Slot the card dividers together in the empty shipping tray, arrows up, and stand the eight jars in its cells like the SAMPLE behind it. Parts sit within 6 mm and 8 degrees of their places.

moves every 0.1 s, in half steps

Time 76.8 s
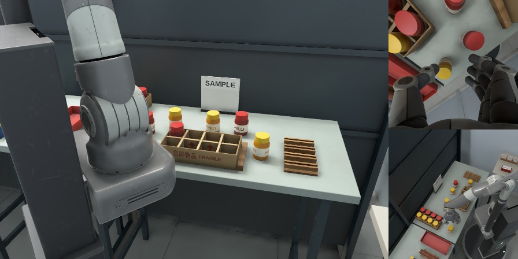C528 R421616497503600496551495414066t500455676i530543678m500544678r470543678e440481430

R431510504
R454510502
R475510501
R490508502
R497506501502500501500
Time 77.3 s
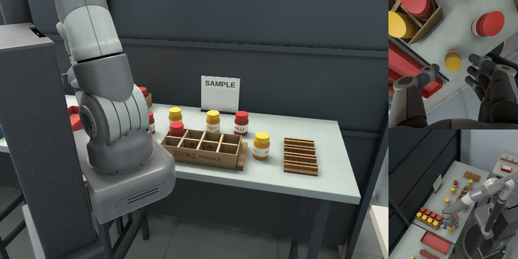C528 R409618498502600496551496414066t500455676i530543678m500544678r470543678e434483433

hold
hold
hold
R502512501t500509500i500492500m500492500r500492500
R503524499t500512500i500488500m500488500r500488500
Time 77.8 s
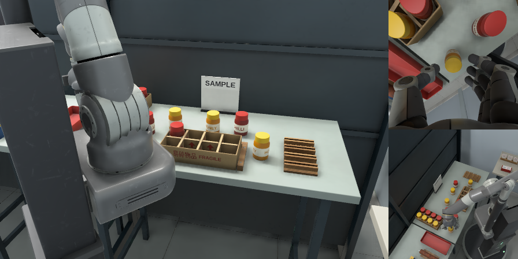C528 R410621498502600497551496414059t500458676i530540678m500541678r470540678e434483433

R501530498t500512500i500488500m500488500r500488500
R500528500t500513500i500488500m500488500r500488500
R500522500t500511500i500489500m500488500r500489500
R500514500t500504499i500499500m500499500r500499500
R501510498t500507497i500500499m500495498r500499499
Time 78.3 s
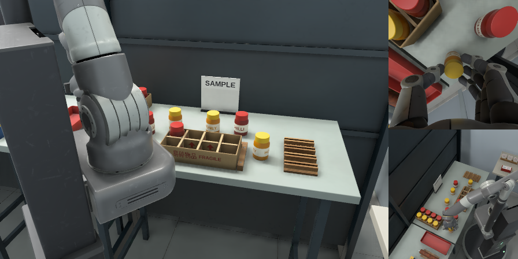C528 R410626498502600497551496414041t500469676i530526678m500533679r470526678e431485437

Rt500512495i500499498m500492497r500498498
Ri500497498m500491497
Rt500513496i500494498m500487497r500495498
Rt500512497i500496499r500496499
R501498498i500497500
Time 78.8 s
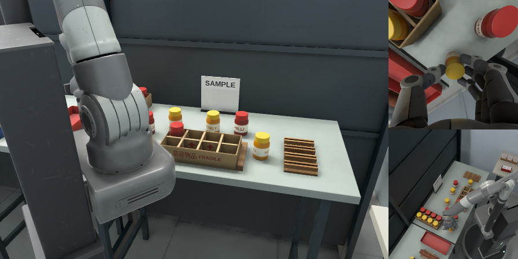C528 R410627498502600497551496414039t500472675i530522676m500534678r470522676e431485437

R501484498t500511497m500485497r500499500
R501464498
R508436497
R521416495
R541414489
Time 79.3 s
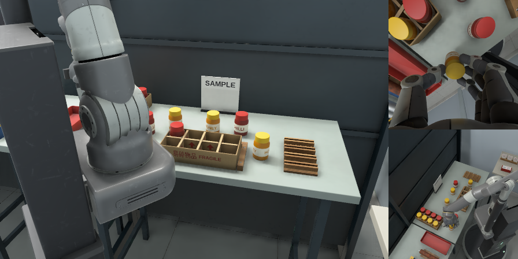C528 R413612497502600497551497414039t500472675i530521676m500535679r470521676e438481429

R559426485i500499500m500483496r500499500
R578448478498500499500
R590470476496500498500
R596486474
R597496475496500498500
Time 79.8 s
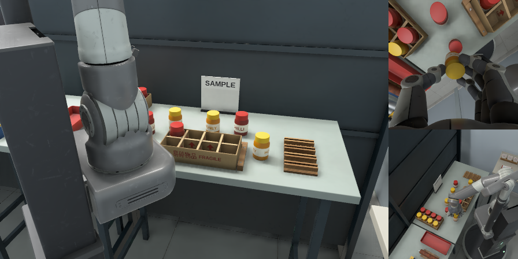C528 R436602491502600496551496414039t500472675i530520676m500535679r470520676e453476416

R598500473
R597502472497502496500
R597502472497502496500
R597504475
R596510474497500496500
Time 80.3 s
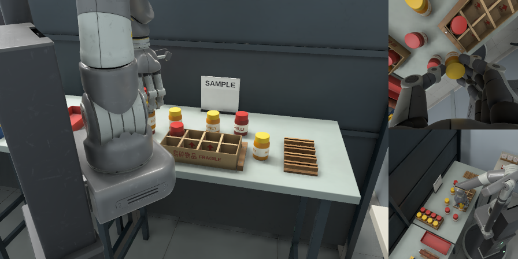C528 R463603483503600494551494414039t500472675i530520676m500535679r470520676e461476408

R593514475
R575520479
R556524486
R534522490
R515516496
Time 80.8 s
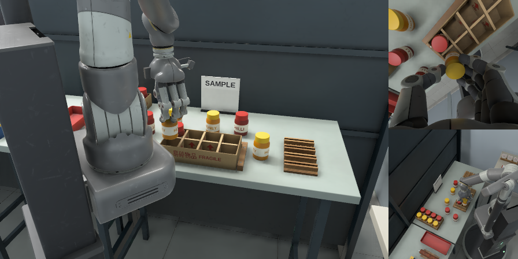C528 R478608479503600493551493414039t500472675i530520676m500535679r470520676e461476409

R505510498
R501508498
R500504500
hold
hold
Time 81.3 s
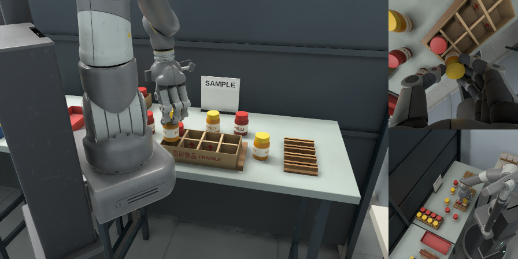C528 R479610479504600493551492414039t500472675i530520676m500535679r470520676e461476410

R500504500
R498510499
R498514499
R500516500t500510498m500482495
R500520500
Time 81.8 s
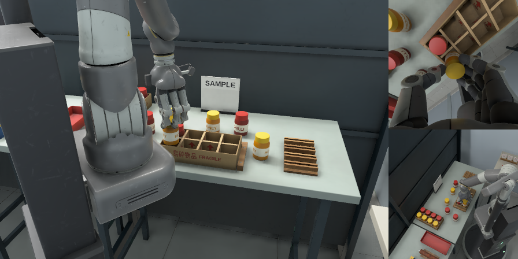C528 R479614478504600493551492414039t500472675i530520676m500535679r470520676e460476413

R500526500
R500532500
R500534500
R500532500
R500528500
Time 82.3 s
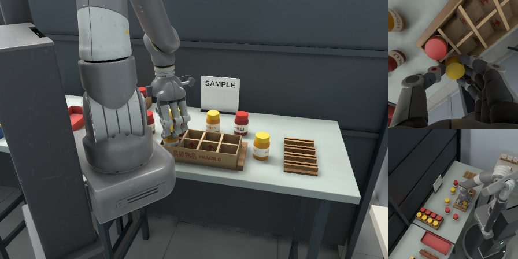C528 R479622479504600493551492414039t500472676i530520676m500534678r470520676e456477423

R500520500
R500514500
hold
R501502498
hold
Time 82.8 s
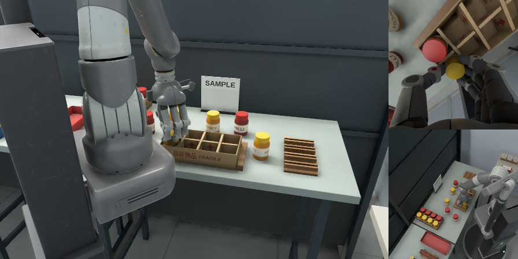C528 R479626479504600493551492414039t500472676i530520676m500535678r470520676e455478427

R500502500
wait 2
Rt500508498i500499500m500486497r500499500
R500500500t500503499m500495499
Rt500499500i500501500m500501500r500501500
R500496500t500498500i500503500m500502500r500503500
R500482500t500496500i500505500m500503500r500505500
R497464501t500495500i500505500m500503500r500505500
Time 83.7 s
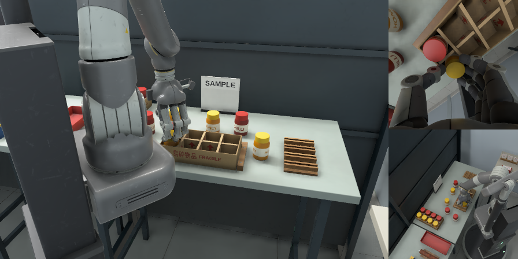C528 R479624479504600493551492414044t500470676i530522676m500538679r470522676e456478425

R479456507t500487500i500516501m500511499r500516501
R456460516499502502500t500486500i500518502r500518502
R430472528i500516502m500506500r500516502
R411484536502500501500i500509501m500499500
R401496538504498502500m500496500
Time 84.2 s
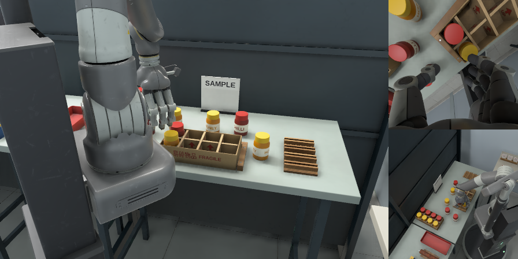C528 R464615484504600494550493414067t500456676i530541678m500547678r470541678e456477418

R401502538504500504500r500502500
R412506532
R428510527
R453514519
R473514509
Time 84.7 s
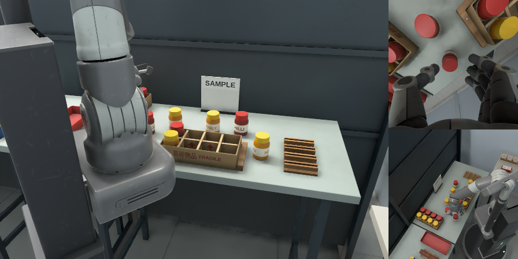C528 R443617493503600496550495414065t500455676i530543678m500544678r470543678e449478426

R491510504
R497506501
R500504500
R500502500502500501500
hold
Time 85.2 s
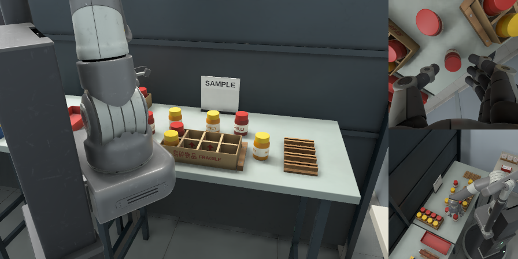C528 R441619493502600496550496414065t500455676i530543678m500544678r470543678e448479427

hold
R502512501t500504500i500496500m500496500r500496500
R502524501t500512500i500488500m500488500r500488500
R501530498i500488500m500488500
R500528500t500512500i500488500m500488500r500488500
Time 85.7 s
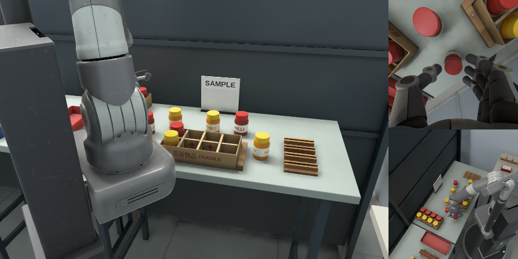C528 R441622494502600497550496414053t500461676i530536678m500537678r470537678e446480431

R501522498t500512500i500488500m500488500r500488500e483506516
R500514500t500501500i500499500m500499500r500499500
R500510500t500505498i500500499m500497498r500500499
R501508498t500510496i500499498m500493497r500500498
Rt500512496i500496499m500492498r500497499
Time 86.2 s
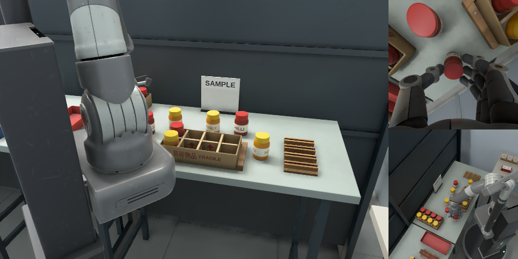C528 R441627494502600497550496414041t500468676i530528678m500532678r470528678e443481434

Rt500513497i500494499m500489498r500495499
hold
R500496500m500487497r500496499
R500480500t500511497i500498500m500485497r500497500
R503460499t500511497i500498500m500484497
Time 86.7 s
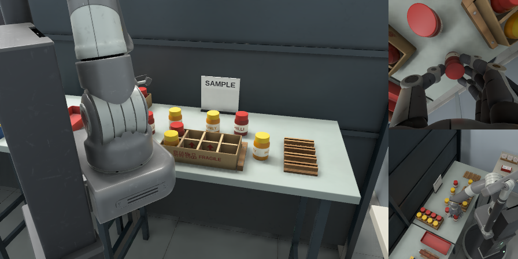C528 R441625493502600497550496414039t500471675i530522676m500534679r470522676e444480432

R512432499
R525410499
R548410497t500511497i500499500m500482496r500498500
R569422496498498499500
R585444495496500498500
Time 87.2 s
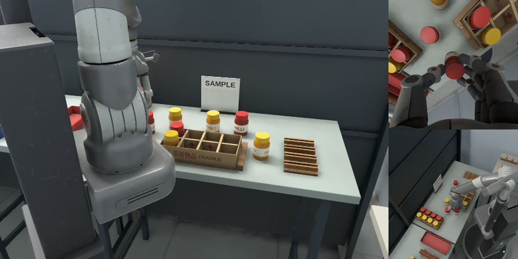C528 R449606493502600497550497414039t500472675i530520676m500534679r470521676e455476416

R598464495496500498500
R605482496496500498500
R606492494
R606498493497500496500
R604500494497500496500
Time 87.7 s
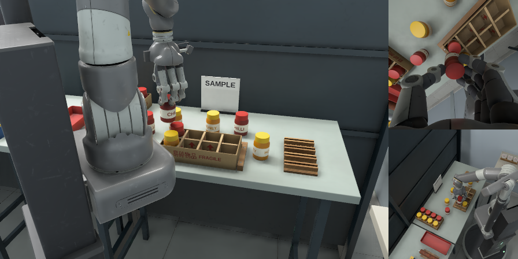C528 R480599491502600495551494414039t500471675i530520676m500534679r470520676e459476414

R592502494497500496500
R576510495
R552528499
R530544499
R512540499
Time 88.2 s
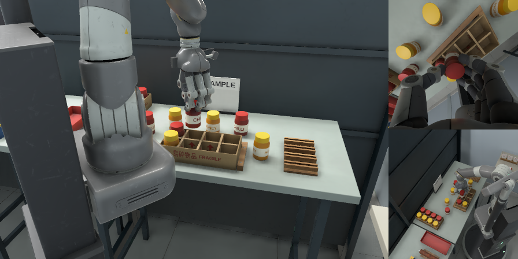C528 R498605490503600493551492414039t500472675i530520676m500534679r470519676e459477424

R503526499
R500514500
R500508500
hold
R498500499
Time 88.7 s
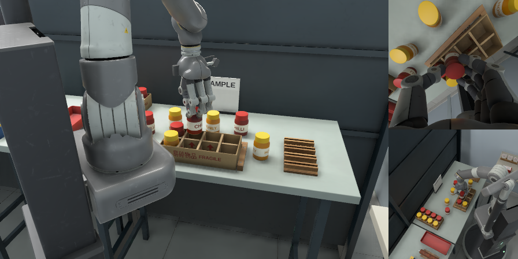C528 R498610490504600493551492414039t500472675i530520676m500534679r470519676e458478428

hold
Ri500499500m500481495
R500500500
R503504499498500499500e491504513
R503510499
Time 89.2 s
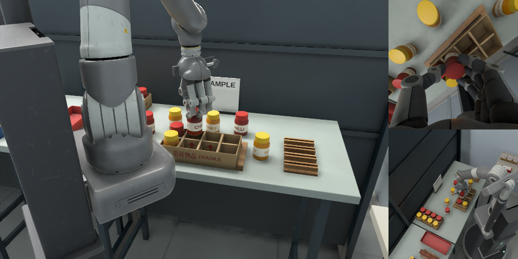C528 R498610490504600493551492414039t500471675i530519676m500534679r470519676e458479429

R500514500498500499500
R500516500
R502520501
R500526500
R500532500
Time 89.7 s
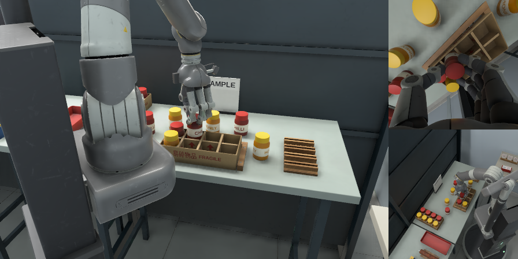C528 R498617490504600492550491414039t500471675i530519676m500534679r470519676e456480434

R501534498
R500532500
R500526500
R500520500
R499514497
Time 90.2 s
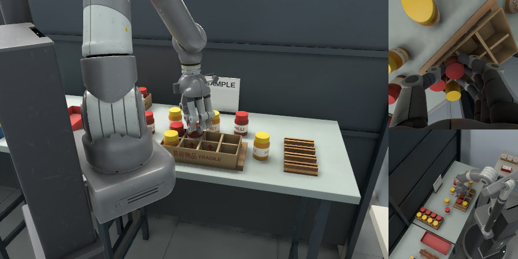C528 R499624490504600492550491414039t500471675i530519676m500534679r470519676e456483442

R498508499
R500502500
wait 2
Rt500506499m500490498
Rt500499500m500499500
Rt500498500i500502500m500501500r500502500
R500496500t500497500i500503500m500503500r500503500
R500480500t500497500i500505500m500504500r500505500
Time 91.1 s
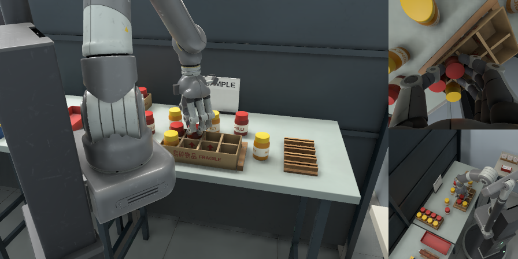C528 R498625490504600492550491414044t500469676i530521676m500537680r470521676e456483442

R499464502t500492500i500513501m500507499r500512501
R489458517t500486500i500520501m500511499r500520501
R478460540t500488500i500518501m500507499
R466472568501500503500i500512501m500502499r500512501
R455486585503500504500m500498499
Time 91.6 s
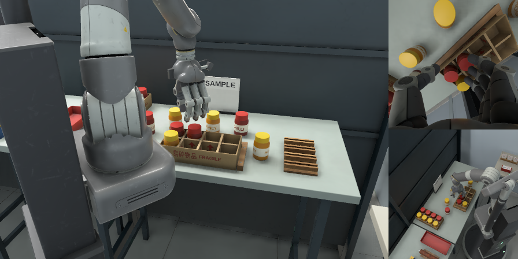C528 R494615499504600493551492414066t500457676i530540678m500546679r470541677e454482439

R452496592504500502500i500503500
R450502591505500503500
R455508581505500503500i500501500r500501500
R465512565
R478512545
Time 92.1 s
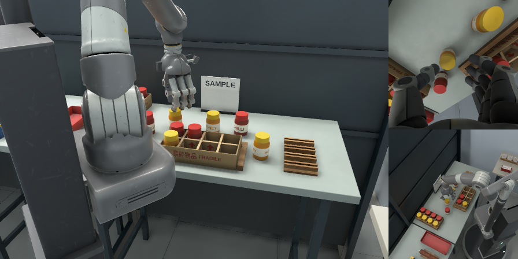C528 R481617523502600495551495414065t500455676i530543678m500544678r470543678e449488452

R488512525
R496510509
R499508502
hold
hold
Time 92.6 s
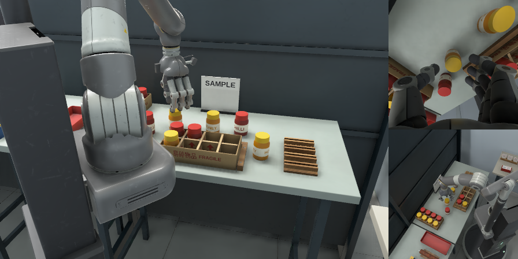C528 R480619525502600496551495414065t500455676i530543678m500544678r470543678e448490455

R501500498
hold
R500502500t500504500i500496500m500496500r500496500
R500510500t500512500i500488500m500488500r500488500
R501522498502500501500i500488500m500488500r500488500
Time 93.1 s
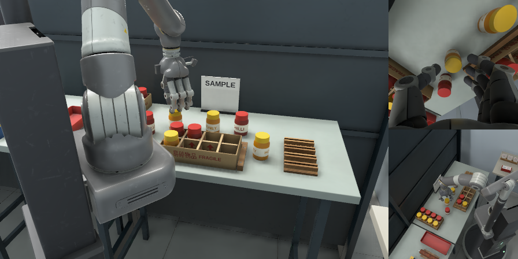C528 R480621525502600496551496414053t500461676i530537678m500538678r470537678e448491456

R501528498t500512500i500488500m500488500r500488500
R501528498t500512500i500488500m500488500r500488500
R500524500t500502500i500499500m500499500r500499500
R498516499t500505498i500499499m500497499r500499499
R501512498t500510496i500499498m500493497r500499498
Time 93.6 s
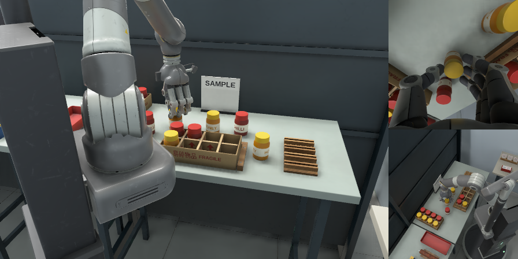C528 R480626525502600497551497414041t500468676i530528678m500532678r470528678e448493459

Rt500513495i500496498m500491497r500495498
R501504498t500511497r500496499
Rt500511498i500496500m500488498r500496500
R501502498t500510498m500487498
R501498498r500498500
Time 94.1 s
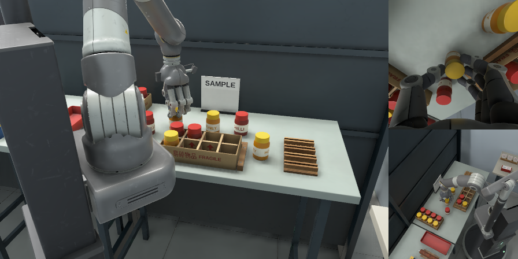C528 R480627525502600497551497414039t500471675i530523676m500534678r470522677e448493459

R501484498t500511497i500498499m500485497
R502464496
R503434490i500498500m500484497r500498500
R505412480
R511410461
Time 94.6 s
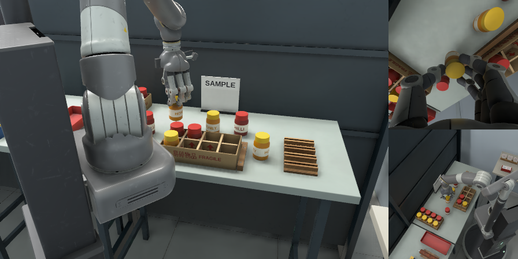C528 R480614523502600497551497414039t500472675i530521676m500535679r470521676e449487450

R518420442498500499500m500483496
R524440425
R526462412496500498500
R528480404
R528492402496500498500
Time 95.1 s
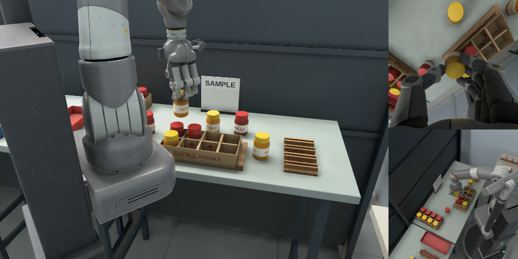C528 R487599502502600497550496414039t500472675i530520676m500535679r470520676e456478425

R529498401495500497500
R528500402
R524504416
R519512436496500498500
R512530459
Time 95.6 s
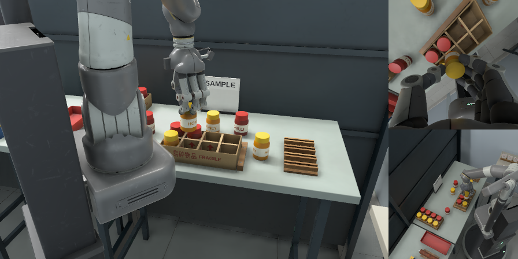C528 R494601477504600495550493414039t500472675i530520676m500535679r470520676e463475405

R507544477t500511498i500499500m500482496r500499500
R504538488
R502526496
R500514500t500512497i500499500m500481495r500499500
R500508500
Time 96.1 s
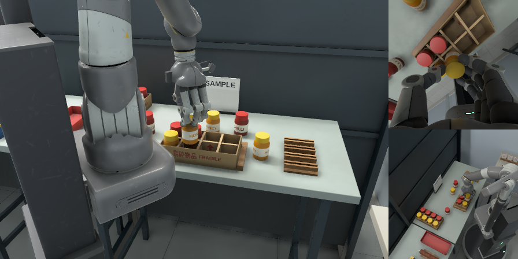C528 R494610475504600494550492414039t500472676i530519676m500534679r470519676e462476410

hold
hold
hold
R499504502
R498508499502500501500
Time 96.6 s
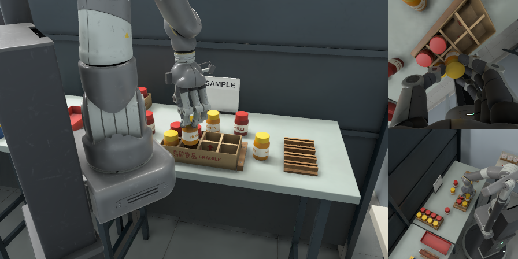C528 R494611475504600494550493414039t500472676i530519676m500534679r470519676e462476411

R498512499
R499514497
R500520500
R500526500
R500532500
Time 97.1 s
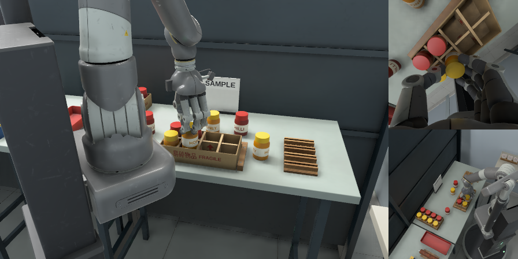C528 R494616474504600494550493414039t500472676i530519676m500534679r470519676e461476416

R500534500
R500532500e486508542
R500528500e486508538
R498520499e491508527
R501514498e496506516
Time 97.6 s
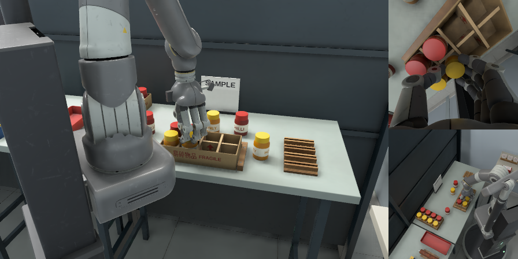C528 R494625474504600494550493414039t500472676i530519676m500534679r470519676e457478427

R501508498
R500502500
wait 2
Rt500509498i500499500m500485496r500499500
Rt500503499i500499500m500495499r500499500
Rt500499500i500501500m500501500r500501500
R500498500t500498500i500503500m500502500r500503500
R500484500t500497500i500504500m500503500r500505500
